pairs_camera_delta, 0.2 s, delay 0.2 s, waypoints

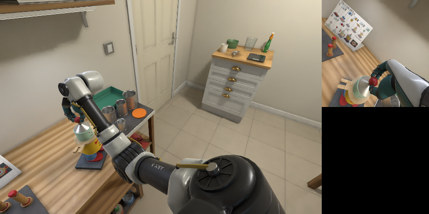R -369 53 633, -7 79 61, -96 -21 17, 22, tips 15 27 124, 25 63 126, 7 64 125, -10 41 59, -22 40 53. Base. Head -51 39. Camera 1510, 1 -77 -64

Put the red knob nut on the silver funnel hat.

position x=+1 y=+1 z=+1 rotation rx=-0.5 ry=+26.7 rz=+21.8 grip=-14 thumb thumb_x=+3 thumb_y=+7 thumb_z=-1 index index_x=-2 index_y=-7 index_z=-2 middle middle_x=+0 middle_y=-2 middle_z=-1 ring ring_x=+0 ring_y=+1 ring_z=-1 little little_x=+0 little_y=+1 little_z=+0 | base forward=+0 left=+0 turn_left=+0.0
